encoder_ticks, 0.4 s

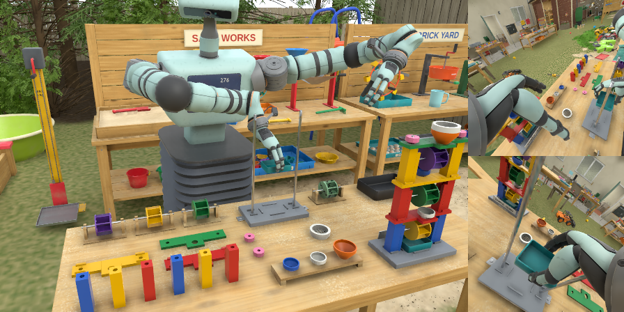R joints 103 19 -87 117 82 -108 167, 379 111 173, 1 24 -97, 100 -6 0, 51, tips 14 7 104, 18 71 105, 3 71 105. L joints 68 98 -41 93 162 -85 17, 476 334 381, -27 -42 -87, -84 54 0, 81, tips 13 10 103, 18 -89 104, 3 -90 105. Torso joints 198. Base. Camera 1275 -373 594, -87 34 -37, 36 93 1
3214,2265,1056,3383,2983,821,3949,51,14,7,104,18,71,105,3,71,105,2817,3158,1576,3101,3896,1076,2239,81,13,10,103,18,-89,104,3,-90,105,198,0,0,2048

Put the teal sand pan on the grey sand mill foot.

3085,2217,958,3303,2796,883,3930,36,15,25,102,18,59,104,4,65,104,2816,3158,1576,3101,3897,1076,2239,81,13,10,103,18,-89,104,3,-90,105,198,0,0,2048
